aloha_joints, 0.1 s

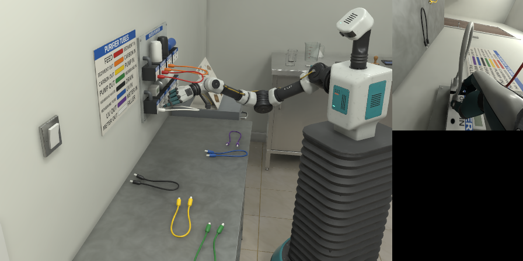R joints 33 47 87 65 -39 -78, 658 -509 1033, 81 -40 -43, 54 80 26, 1, tips 16 37 123, 16 60 125, 6 45 63, -10 43 56, -22 42 51. Torso joints 296. Base. Camera 1299 1126 1668, -40 -82 -40, -90 44 0
[0.582, 0.828, 1.516, 1.128, -0.689, -1.365, 0.01, 0.016, 0.037, 0.123, 0.016, 0.060, 0.125, 0.006, 0.045, 0.063, -0.010, 0.043, 0.056, -0.022, 0.042, 0.051, 0.296, 0.000, 0.000, 0.000]

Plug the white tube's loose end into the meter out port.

[0.616, 0.816, 1.470, 1.148, -0.703, -1.416, 0.00, 0.020, 0.073, 0.104, 0.023, 0.024, 0.105, 0.006, 0.045, 0.063, -0.011, 0.043, 0.056, -0.022, 0.042, 0.051, 0.296, 0.000, 0.000, 0.000]
